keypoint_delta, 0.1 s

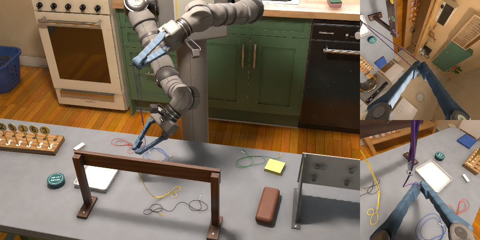R -204 1016 1200, -72 62 -32, -59 -30 75, 1. L -162 667 1193, -76 32 -57, 1 -86 -50, 0. Camera 1965, -3 60 80, 100 5 0

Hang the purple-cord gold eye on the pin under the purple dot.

R469499528496478477498470458 L500513499505510497495500507
